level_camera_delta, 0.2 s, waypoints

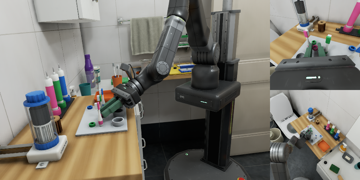R -125 272 604, -77 39 -50, -54 0 84, 19. Camera 313, -2 32 95, 100 7 0

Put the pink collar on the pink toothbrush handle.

R507461501500505500481
